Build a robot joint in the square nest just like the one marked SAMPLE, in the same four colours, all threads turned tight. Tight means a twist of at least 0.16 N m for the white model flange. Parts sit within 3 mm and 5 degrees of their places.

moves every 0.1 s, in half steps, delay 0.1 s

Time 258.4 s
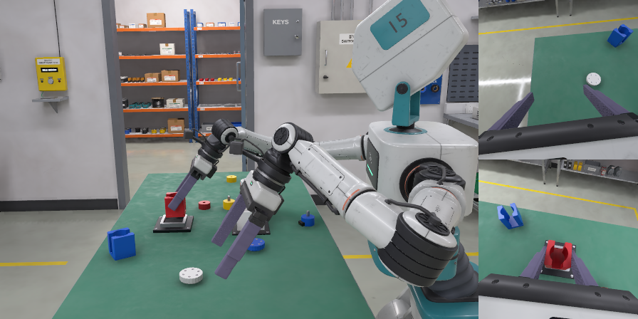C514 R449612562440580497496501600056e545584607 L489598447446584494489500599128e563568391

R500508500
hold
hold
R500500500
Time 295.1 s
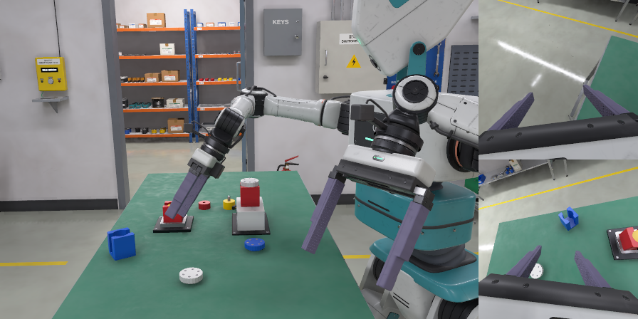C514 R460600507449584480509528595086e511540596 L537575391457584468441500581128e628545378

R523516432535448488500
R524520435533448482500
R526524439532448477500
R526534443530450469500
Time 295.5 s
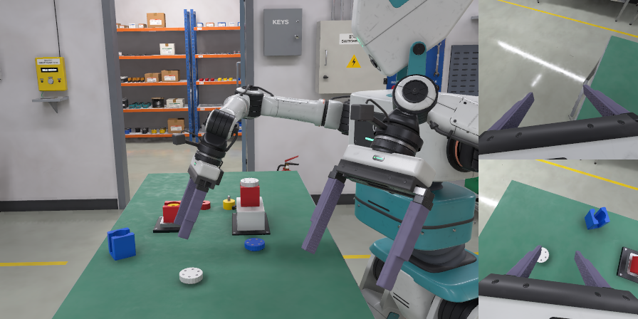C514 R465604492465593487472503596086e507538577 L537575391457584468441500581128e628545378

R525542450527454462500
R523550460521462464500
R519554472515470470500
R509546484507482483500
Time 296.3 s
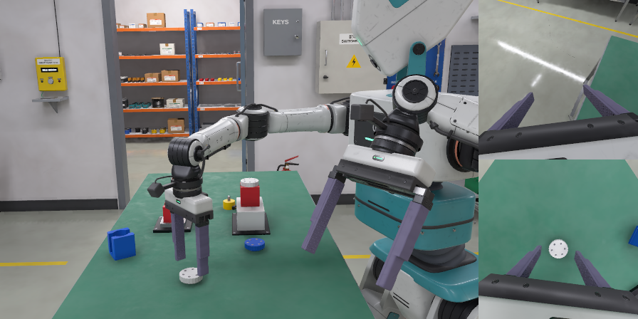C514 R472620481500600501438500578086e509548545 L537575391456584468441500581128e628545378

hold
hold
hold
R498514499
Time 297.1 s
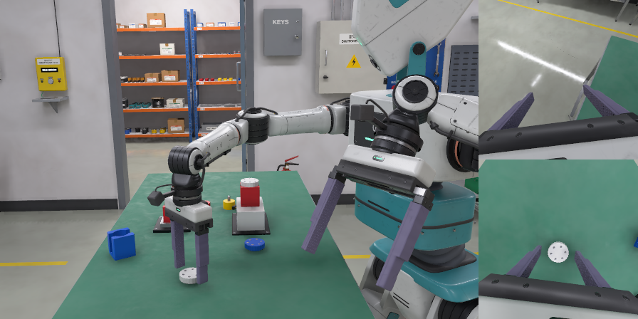C514 R471625480500600500438500578086e509550545 L537575391456584468441500581128e628545378

hold
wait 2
R499500502500500500460
R499500502500500500460
R500500500500500500460
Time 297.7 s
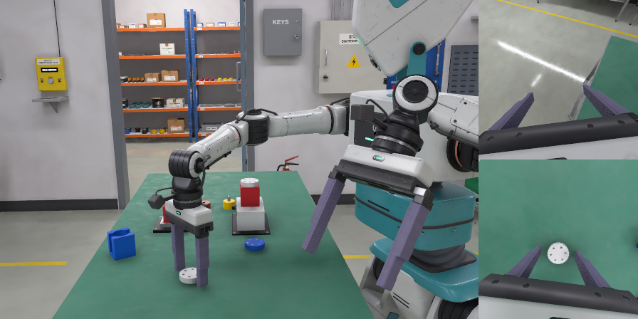C514 R471627480500600500438500578086e509551545 L537575391456584468441500581128e628545378

R501500498500500500460
R500500500500500500478
hold
hold
hold
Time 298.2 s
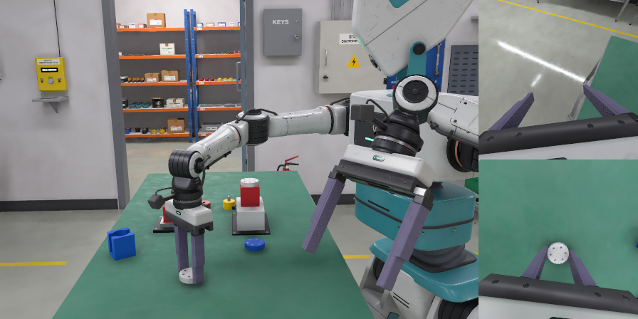C514 R471627480500600500438500578052e509551545 L537575391456584468441500581128e628545378

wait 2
R500482500
R498460503500498500500
R495434516500488500500
R494422531500476500500
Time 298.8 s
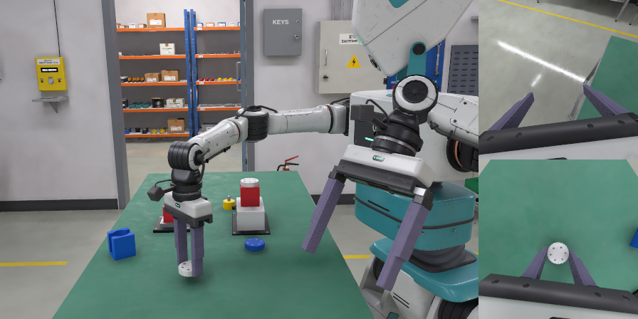C514 R471621481500600500436500577052e509549546 L537575391456584468441500581128e628545378

R490426550500462500500
R485440565501452498500
R480456574501446498500
R480468578501442498500
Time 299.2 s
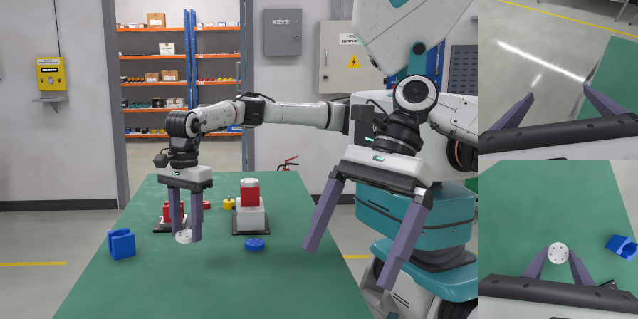C514 R468606493499600500416500554052e507541556 L537575391456584468441500581128e628545378

R480478581501440498500
R479486580501440498500
R479492580500440500500
R479494580502440501500e506494561
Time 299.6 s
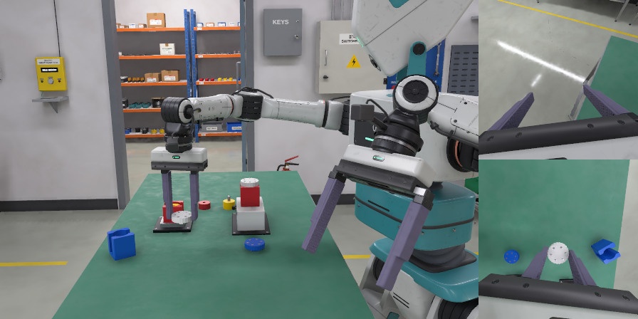C514 R463601511500600500401500511052e506539571 L537575391456584468441500581128e628545378

R479496580502438501500
R480498581501438498500
R479502583501440498500
R478502582500440500500
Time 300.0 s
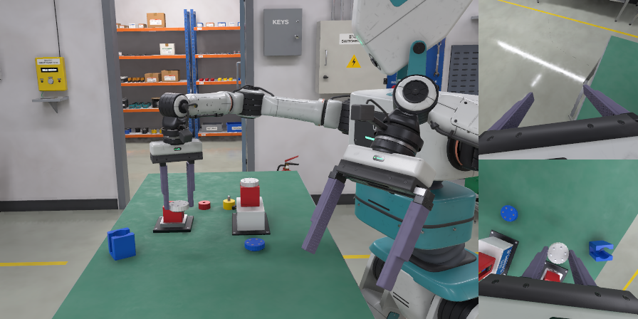C514 R459601529500600500407500465052e508539584 L537575391456584468441500581128e628545378

R479502580502438501500
R479502580502438501500
R479506580501438498500
R479508580501440498500
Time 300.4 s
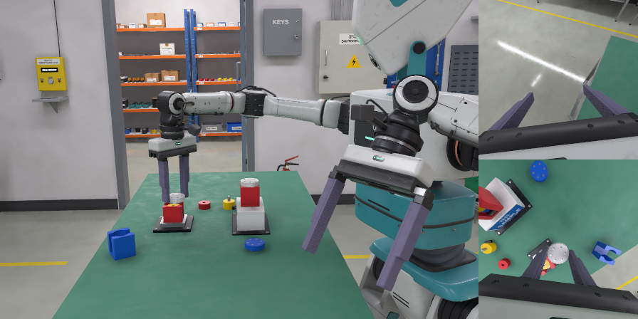C514 R454601547500600500433499426052e511540595 L537575391456584468441500581128e628545378

R481512572502446501500
R485516561502454501500
R491518539502470501500
R495520520502484501500
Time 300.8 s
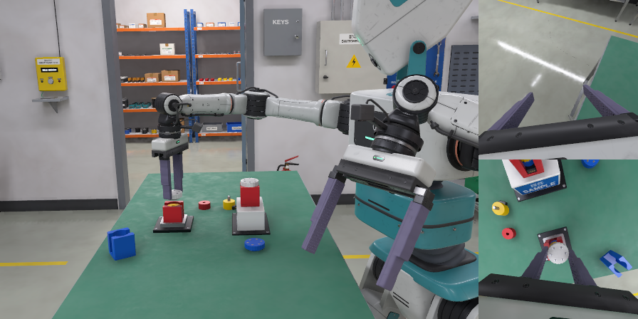C514 R450604562500600500465500406052e513542602 L537575391456584468441500581128e628545378

R498514508
R499506502
R500502500
R500502500
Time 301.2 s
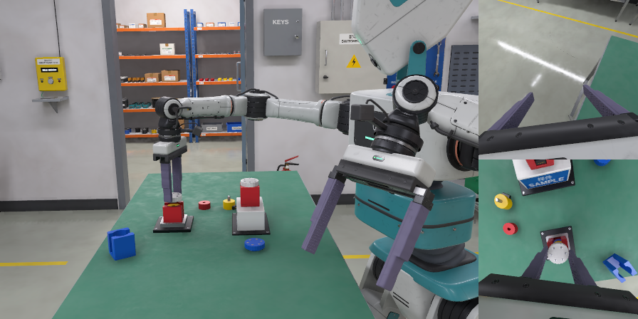C514 R450607563500600501469500405052e514544603 L537575391456584468441500581128e628545378

R500502500498500499500
hold
hold
hold
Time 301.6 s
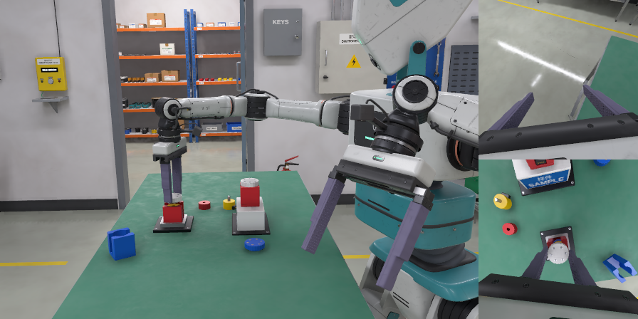C514 R450607563500600500469500405052e514544603 L537575391456584468441500581128e628545378

hold
R501502498
R501504498
R500506500
R500506500
R500506500
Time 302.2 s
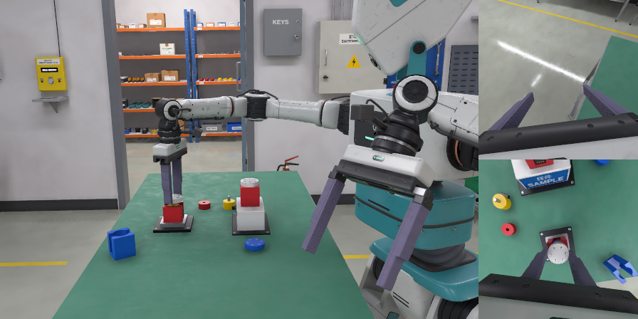C514 R450608563500600500469500405052e514544603 L537575391456584468441500581128e628545378

R500506500
R500506500
R500504500
R500502500
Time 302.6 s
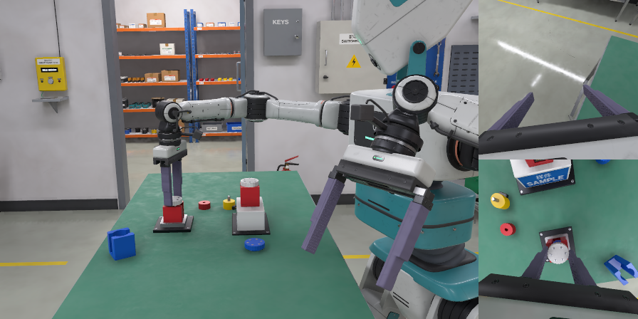C514 R450609563500600500469500405052e514545603 L537575391456584468441500581128e628545378

hold
hold
R500502500500536500506
R500502500500574500500e500494500
R500502500500596500500
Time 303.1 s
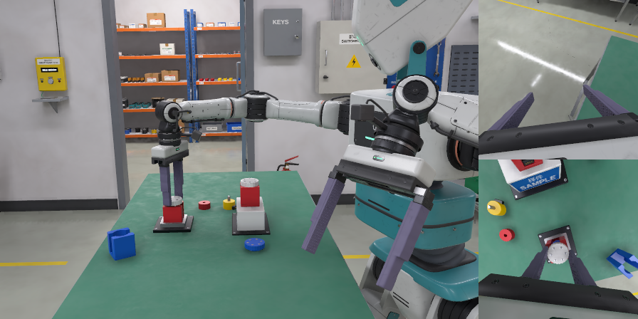C514 R450610563500600500452500412052e514545603 L537575391456584468441500581128e628545378

R500502500500608500500
R500502500500614500500
R500502500500616500500
R500502500500616500500
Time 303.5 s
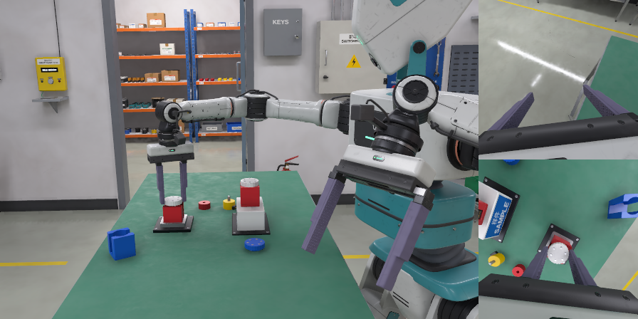C514 R450610563500600500403500476053e514544603 L537575391456584468441500581128e628545378

R500502500500616500500
R500502500500614500500e502496501
R500502500500614500500
R500502500500616500500
